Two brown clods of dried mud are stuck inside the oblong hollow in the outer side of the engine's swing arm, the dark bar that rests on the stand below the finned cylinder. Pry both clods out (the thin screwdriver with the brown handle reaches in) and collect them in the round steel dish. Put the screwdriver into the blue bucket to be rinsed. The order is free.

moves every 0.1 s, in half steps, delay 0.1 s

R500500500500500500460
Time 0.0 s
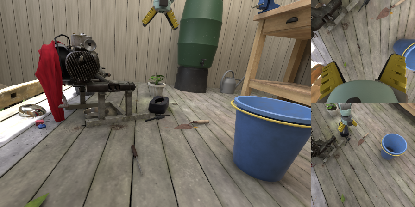C517 R501469434499600500600501510087e505423475

R496508488498498499460e487500494
R485520468494494500460e472500484
R474534445488490498500e465504472
R463546427484488497500
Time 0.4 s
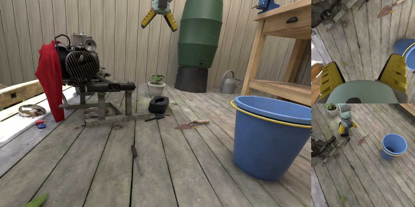C517 R500472430500600498599501512086e502423473

R460552417480486496460
R459552415480484497460
R456550418480484497462
R457548420480486497500e494514441
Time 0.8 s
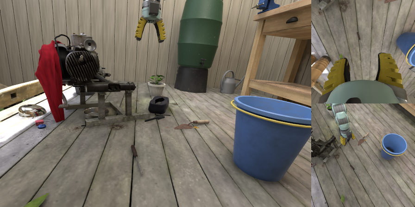C517 R492483414504599487597499522057e496425463

R461544428482488498500e501514439
R468536439484488499500e498506442
R477526456487490500500
R486512479
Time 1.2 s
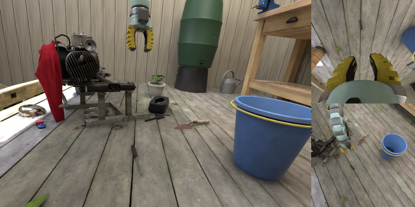C517 R485492400508597477595499531033e495427450

hold
hold
hold
hold
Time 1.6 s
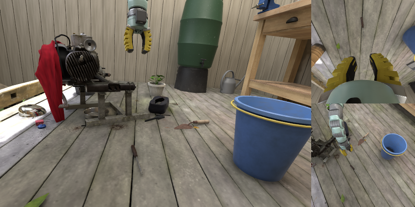C517 R484493399508597476595500532033e494427448

hold
R498500499
hold
R499500497
hold
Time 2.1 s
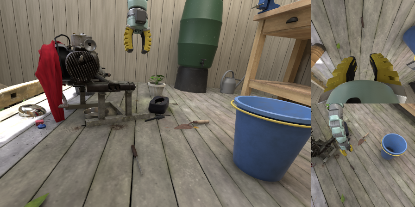C517 R484493399508597475595500532033e494427448

hold
hold
hold
R500504500
R500510500e498510499
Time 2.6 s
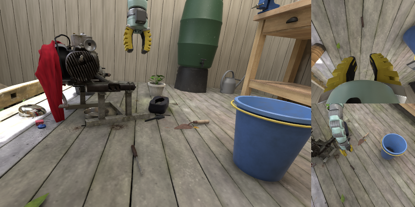C517 R484493398508597475595500532033e494427447

R500518500e498518499
R499526502e497528501
R499532502e500532500
R500538500e500540500
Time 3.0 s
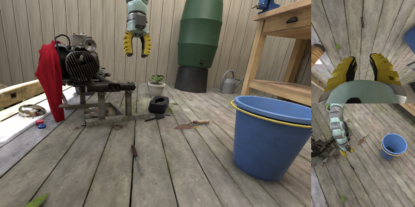C517 R484497398508597475595500532033e494429447

R500544500e501544498
R500552500e499546496
R499554502e501546496
R500550500e501546496
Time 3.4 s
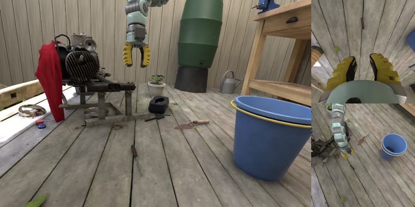C517 R484506398508597475595500532033e494438447

R500544500e500546500
R500546500e501546498
R500544500e500544500
R500544500e500544500
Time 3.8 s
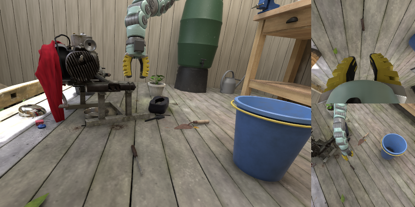C517 R484516398508597475595500532033e494447447

R500544500e500544500
R500544500e500544500
R500540500e500544500
R500540500e499544502
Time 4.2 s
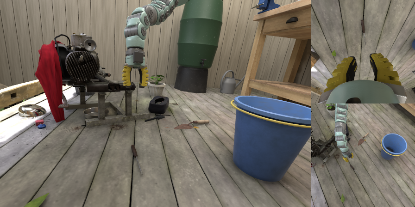C517 R484525398508597475595500532033e494456446

R500544500e500544500
R500546500e501544498
R500544500e501544498
R500542500e500544500
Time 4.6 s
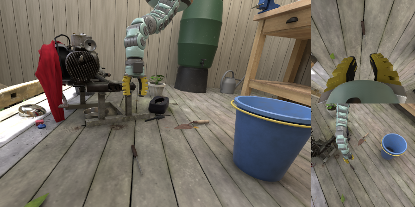C517 R484533398508597475595500532033e494464446

R500542500e500544500
R500542500e500544500
R500542500e500544500
R500542500e500544500
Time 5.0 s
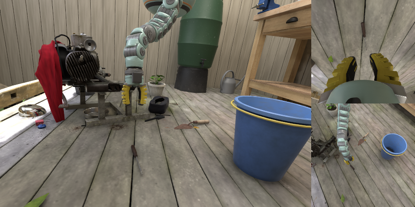C517 R484542398508597475595500532033e494473447

R500546500e501544498
R500546500e498544499
R500546500e500546500
R500542500e499546502
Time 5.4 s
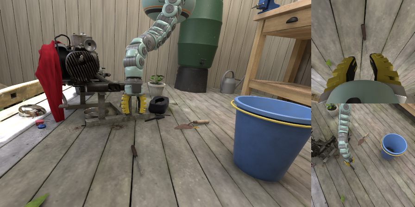C517 R484551398508597475595500532033e494482446

R500544500e500546500
R500544500e500546500
R500546500e500546500
R500546500e500546500
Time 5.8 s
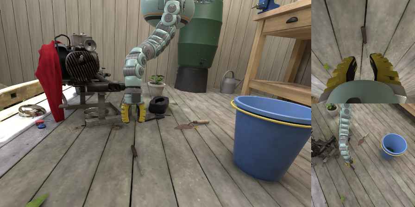C517 R484560398508597475595500532033e494491447

R500548500e501546498
R500546500e501546498
R500544500e500544500
R500542500e500544500
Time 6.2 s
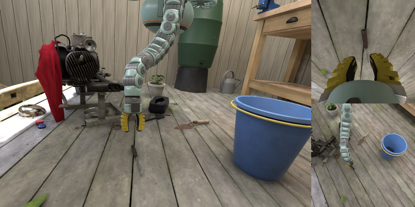C517 R484569398508597475595500532033e494500446

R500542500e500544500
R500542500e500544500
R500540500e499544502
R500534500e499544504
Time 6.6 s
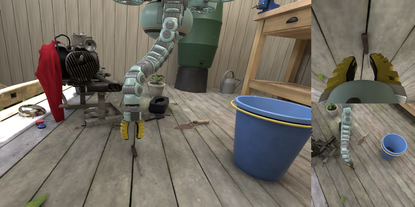C517 R484578398508597475595500532033e494509447

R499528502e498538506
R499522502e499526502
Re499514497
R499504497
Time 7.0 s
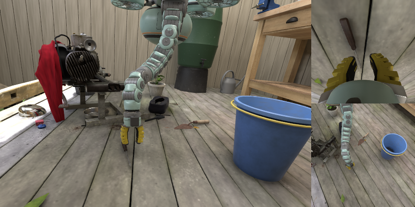C517 R484583399508597475595500532033e494516448

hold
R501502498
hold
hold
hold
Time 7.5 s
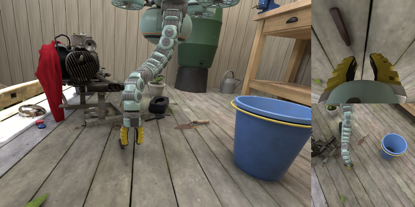C517 R484583398508597475595500532033e494517447

hold
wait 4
R485502514
R469502530501498498500
R451506547
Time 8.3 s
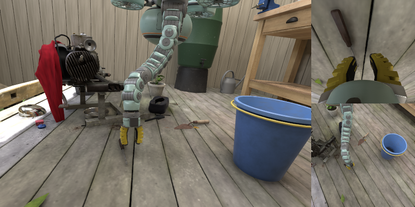C517 R482583400508597475595500532033e493517448

R442508553500498500500
R445516551500498500500
R456522542500498500500
R478530522
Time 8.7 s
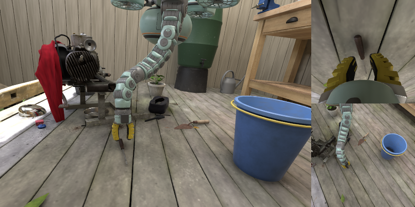C517 R472585410509597476594500534033e487517454

R494528506
R503520499
R501506496
hold
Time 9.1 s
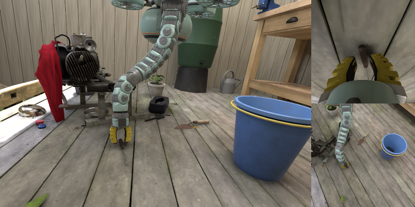C517 R470590411509596475594500534033e486517453

hold
hold
hold
hold
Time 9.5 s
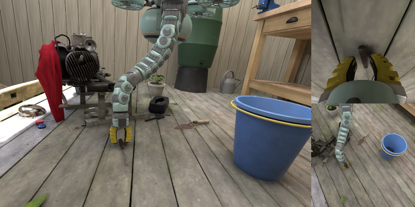C517 R470590411509597476594500534033e486517453

R503504499
R503508497
R504510499
R503508499
